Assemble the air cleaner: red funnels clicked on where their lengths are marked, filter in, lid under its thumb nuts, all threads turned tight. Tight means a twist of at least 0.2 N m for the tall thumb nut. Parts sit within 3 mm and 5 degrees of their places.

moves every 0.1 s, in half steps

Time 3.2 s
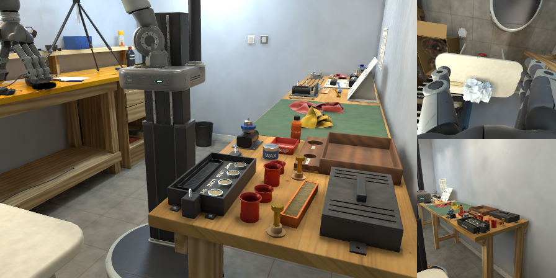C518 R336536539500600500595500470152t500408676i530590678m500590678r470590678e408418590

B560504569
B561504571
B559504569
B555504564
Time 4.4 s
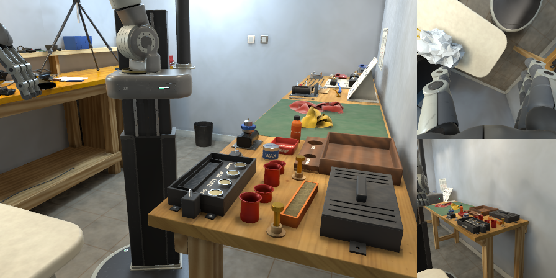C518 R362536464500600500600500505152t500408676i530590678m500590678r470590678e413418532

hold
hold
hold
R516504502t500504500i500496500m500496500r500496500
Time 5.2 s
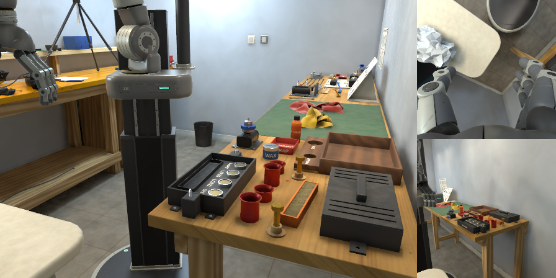C518 R379541464500600500600500509131t500421676i530576678m500576678r470576678e419416534

R617530509500492500500t500507500i500489500m500489500r500489500
R620530509501494499500t500506500i500488500m500488500r500488500
R619530510500494497500t500507500i500487500m500487500r500487500
R617532512500492497500t500507500i500488500m500488500r500488500
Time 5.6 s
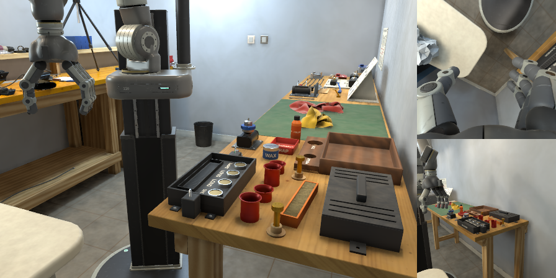C518 R405547467500600500599500514108t500429676i530560678m500560678r470560678e428414538

R619532513500492497500t500508499i500488500m500488500r500488500
R620530515500492497500t500509499i500488500m500488500r500488500
R619532516500492497500t500510500i500488500m500488500r500488500
R617532517500494497500t500511500i500495500m500495500r500495500
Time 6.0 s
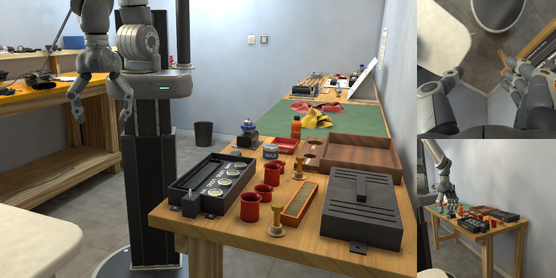C518 R432555470500600500598500520085t500438676i530546678m500546678r470546678e433413538

R617532517500494497500t500511500i500495500m500495500r500495500
R617532517500492497500t500511500
R617532520500492497500t500511500i500497500m500497500r500497500
R616532522500492497500t500504500i500497500m500497500r500497500
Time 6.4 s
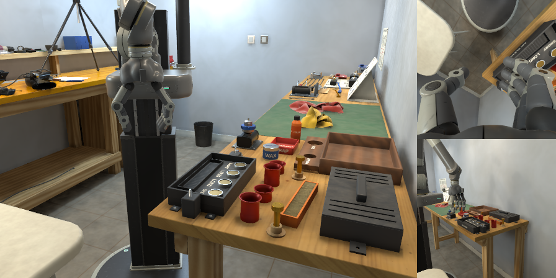C518 R458562475501600501597499525069t500451676i530543678m500543678r470543678e435415532

R616532524500492497500t500517498i500490499m500490499r500490499
R617532526500492497500t500501500i500499500m500499500r500499500
R616532527500492497500t500514498i500495499m500495499r500495499
R614532529500492497500t500497500i500505500m500505500r500505500
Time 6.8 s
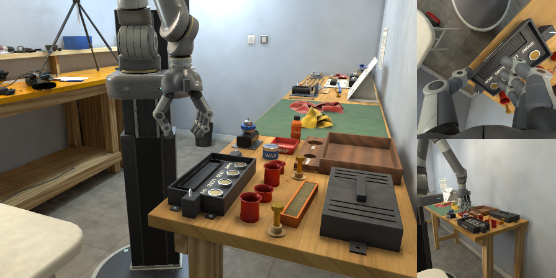C518 R484569481501600501595499531055t500460675i530538677m500538677r470538677e441418521

R614532529500494497500
R614532531500494497500
R613530533500492497500t500497501
R613530536500492497500
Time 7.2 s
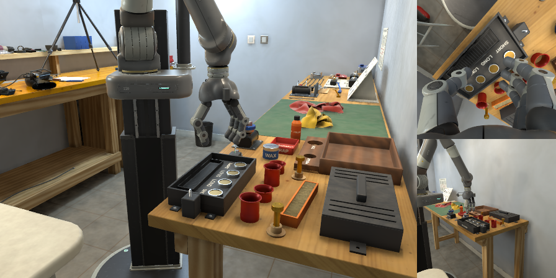C518 R509576488502600501593498536064t500455676i530542678m500542678r470542678e455424511

R611532537500492497500
R611532537500492497500
R611530537500494497500
R610532538500494497500
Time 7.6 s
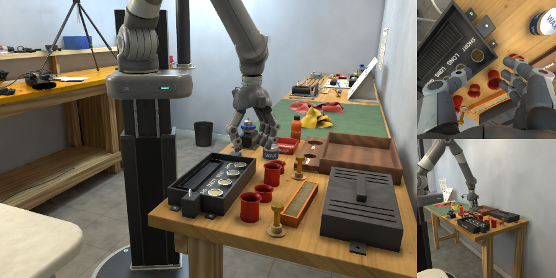C518 R535583497502600502591497541064t500455676i530543678m500543678r470543678e473433506

R607536538499492499500
R596540535499492499500
R579540529500494497500
R549536516
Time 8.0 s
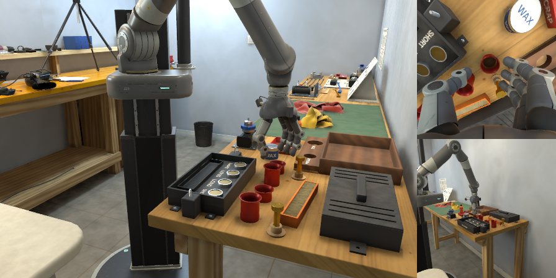C518 R554592504502600502589497545064t500455676i530543678m500543678r470543678e490444505

R523530506
R507522502
R500514500
hold
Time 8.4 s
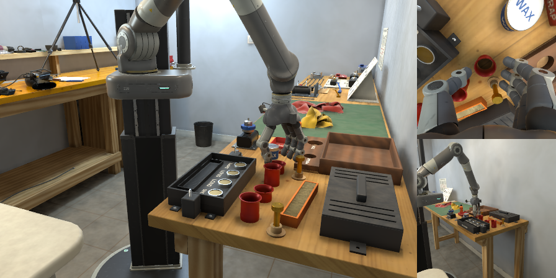C518 R556597504503600502589497545064t500455676i530543678m500543678r470543678e495448505

R497502500
hold
hold
R500500500
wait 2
R497498503
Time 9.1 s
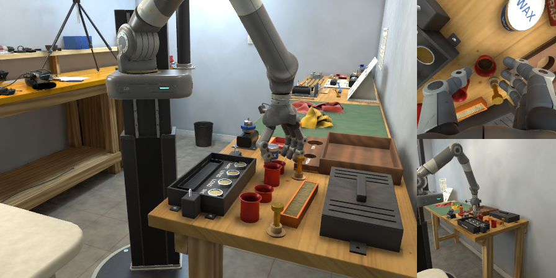C518 R556597505503600502589496545064t500455676i530543678m500543678r470543678e495448505

R496494507
R497496506
hold
hold
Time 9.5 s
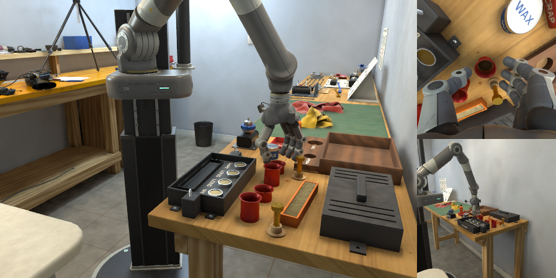C518 R555597505503600502589496545064t500455676i530543678m500543678r470543678e495447505

hold
hold
R500508500
R500516500500498500500
R500522500
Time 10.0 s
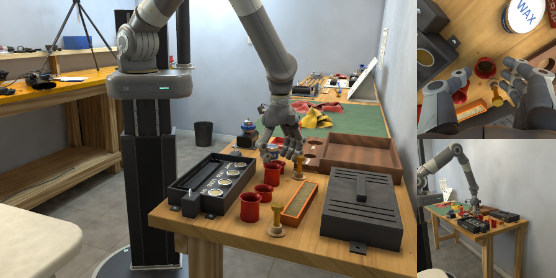C518 R555598505503600502589496546064t500455676i530543678m500543678r470543678e496449505

R500524500
R499516499
hold
hold
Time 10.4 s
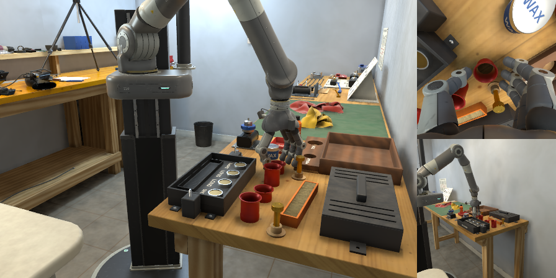C518 R555602505503600502589496546064t500455676i530543678m500543678r470543678e497451504

hold
hold
hold
Rt500509500i500492501m500492501r500492501
Rt500512500i500488501m500488501r500488501
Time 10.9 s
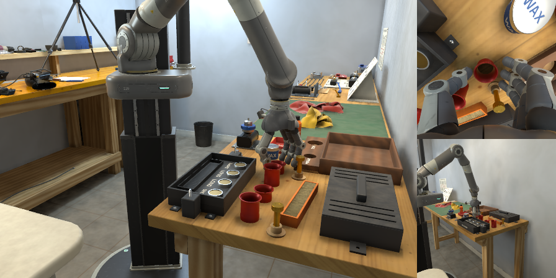C518 R555602505503600502589496546057t500459676i530539678m500539678r470539678e497451504

Rt500512500i500488500m500488500r500488500
Rt500509500i500487500m500497500r500487500
Rt500499499i500487499m500500499r500487499
Ri500488500r500488500
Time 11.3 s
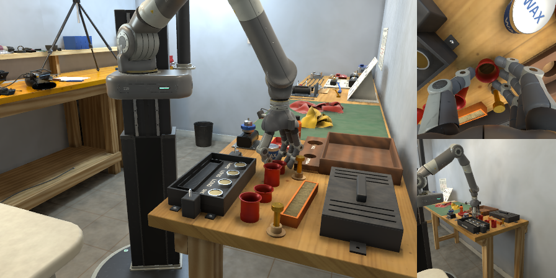C518 R555602505503600502589496546052t500463676i530523678m500538679r470523678e497451504

Rt500503499i500501500m500497499r500501500
Rt500509499i500503500m500496500r500502500
Rt500514498i500502499m500495499r500501499
Rt500513497i500497498m500493498r500497498
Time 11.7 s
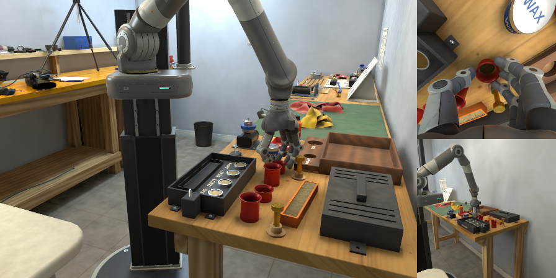C518 R555602505503600502589496546050t500466676i530525678m500539679r470523678e497451504

R500492500i500496498m500491498
R499480501i500495498m500489498
R494460500500504500500i500495499r500498500
R485438496500510500500
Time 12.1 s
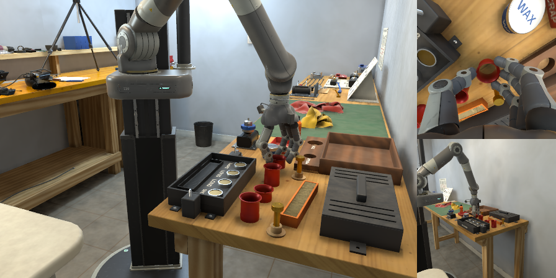C518 R554595505503600501590496544049t500467676i530524677m500539678r470523677e495448505

R466430491500522500500
R442438486500536500500
R423456480501550501500
R404476476501560501500
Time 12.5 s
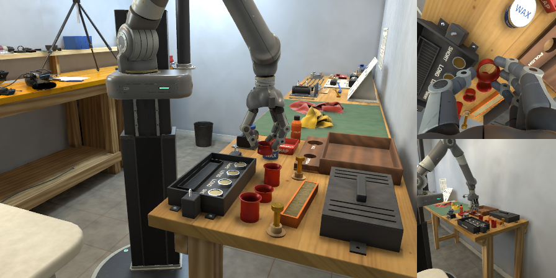C518 R540583501504600500599496514049t500467676i530524678m500539678r470523678e482435510

R404494476501560501500
R420510480500552500500
R444522485499536501500
R472526491500518503500
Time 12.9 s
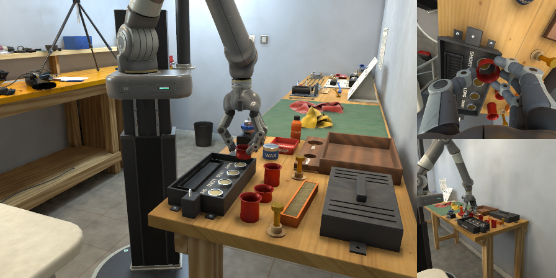C518 R525586497504600499598496480049t500467676i530524678m500539678r470522678e476430513

R490524498501506501500
R499514499
R500506500
hold
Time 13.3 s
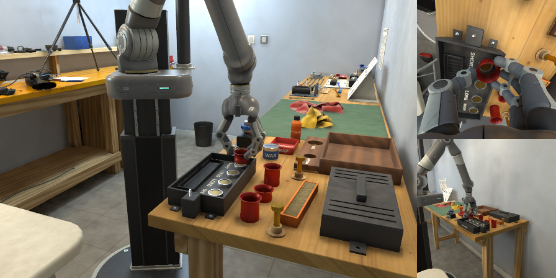C518 R524589497503600499598497478049t500467676i530524678m500539678r470522678e478432511

hold
R500500500
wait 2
R496508501499500499500
R491516503
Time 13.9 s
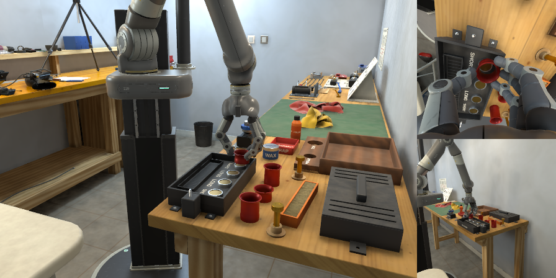C518 R524590497504600499598496478049t500467676i530524678m500539678r470522678e479432511

R493518501499500499500
R497518500
R500512500
hold
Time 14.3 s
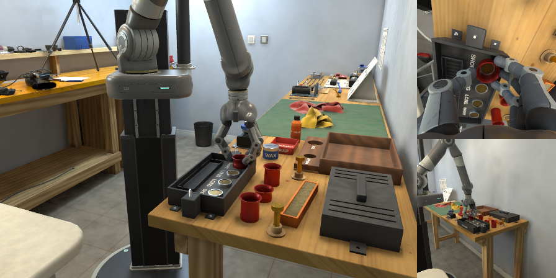C518 R523593497504600499598496478049t500466676i530524677m500539678r470522678e481434511

hold
hold
hold
Rt500505499i500498499m500495499r500499499
Rt500501500i500500501m500499500r500499500
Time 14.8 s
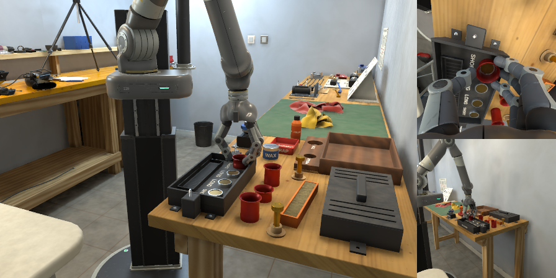C518 R523593497504600498598495478050t500466676i530524678m500539678r470522677e481434511

Rt500499500i500502500m500502500r500502500
R499498501t500497500i500503500m500503500r500503500
R493488501t500496500i500504500m500504500r500505500
R486478503t500492500i500513500m500507500r500513500
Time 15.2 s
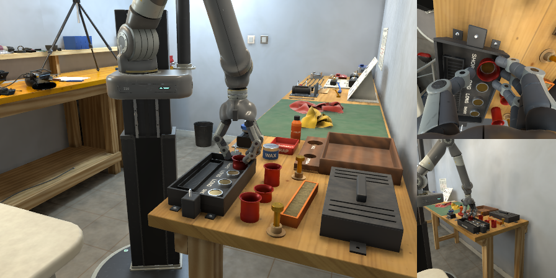C518 R522592498504600498597495478057t500462676i530528678m500543678r470526677e480433511

R467474507t500492500i500516500m500507500r500517501
R455480511501500501500m500503500
R462496509m500499500r500508500
R477512505m500495500
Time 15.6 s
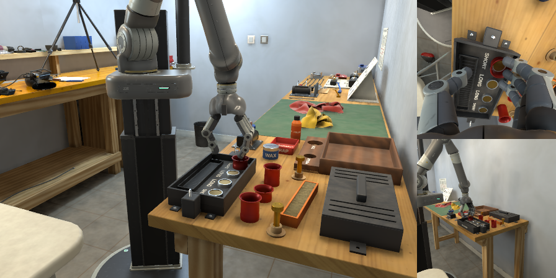C518 R514589499504600499598496478067t500456676i530542678m500547678r470542678e474429513

R491520503
R499522501
R500522500
R497528500
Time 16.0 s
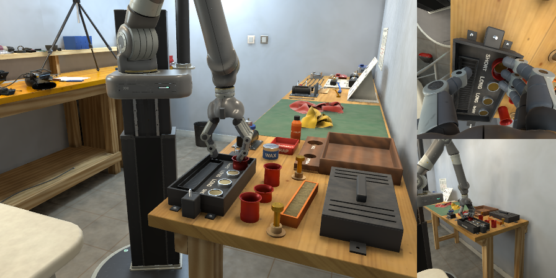C518 R514592500506600498597494478064t500456676i530541676m500543678r470541676e477430512

R497532500i500502502r500502502
R497534500
R496534501i500503504
Ri500504504r500504504
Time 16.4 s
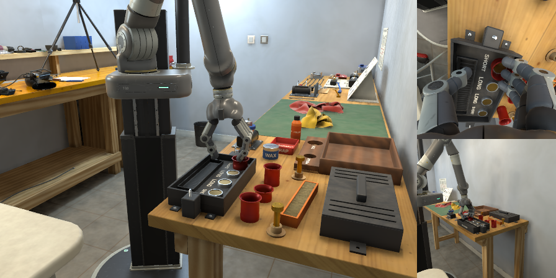C518 R514592499510600497597490479064t500456676i530540676m500543678r470540676e477430512

Rr500505504
Ri500505505r500506504
R497532500i500506505r500507504
R497520500r500507504
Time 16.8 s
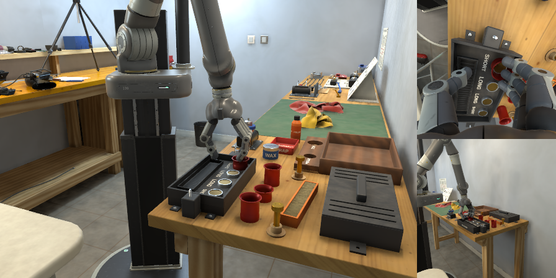C518 R514592500510599497597490479064t500456676i530541677m500543678r470541678e476430513

R499504499504500516500i500507504
R504488493r500507503
R513472482501496510500
R525468462501488507500i500499499r500499499
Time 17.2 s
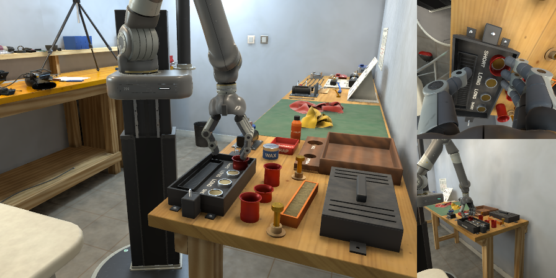C518 R515587497505600499598495481064t500456676i530547681m500543678r470548681e473429512

R536476434501480504500i500496498r500496498
R548488412500474503500i500496498r500496498
R555496399500472500500
R558504396500470500500i500500499r500499499
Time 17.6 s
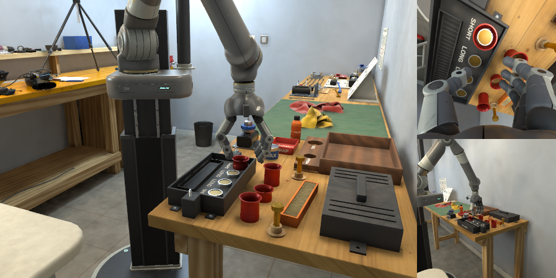C518 R526585477503600500600497502064t500456676i530542679m500543678r470543679e471434502

R555512399500472500500
R548528414499476499500
R536538434499480499500
R522538462499488499500
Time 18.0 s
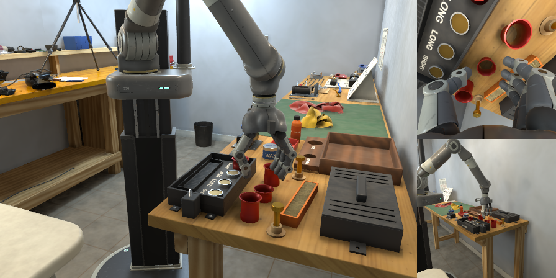C518 R536592460503600502598497519064t500456676i530543678m500543678r470542678e474447489

R509532486
R501524499
R500514500
R500508500
